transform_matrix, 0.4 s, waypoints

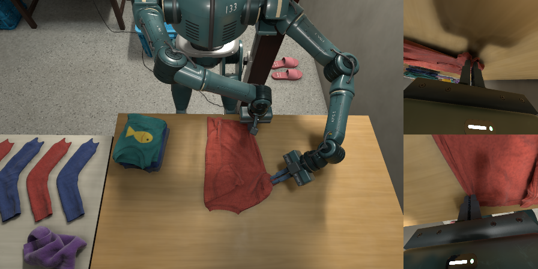R 383 168 30, -1 4 -100, 0 -100 -4, 3. L 596 234 35, 22 -64 -74, 95 33 0, 5. Base. Camera 817 -41 859, -43 2 -90, 0 100 2
right matrix: 1.000 -0.004 -0.010 0.383 -0.004 -0.999 0.045 0.168 -0.010 -0.045 -0.999 0.030; gripper: 0.003
left matrix: -0.241 0.946 0.219 0.596 0.696 0.325 -0.640 0.234 -0.676 -0.002 -0.737 0.035; gripper: 0.005
base: 0.000 0.000 0.000

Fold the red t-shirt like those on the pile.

right matrix: 1.000 -0.012 -0.006 0.383 -0.011 -0.995 0.102 0.162 -0.007 -0.102 -0.995 0.037
left matrix: -0.199 0.971 0.136 0.596 0.808 0.241 -0.538 0.216 -0.555 0.002 -0.832 0.059; gripper: 0.004
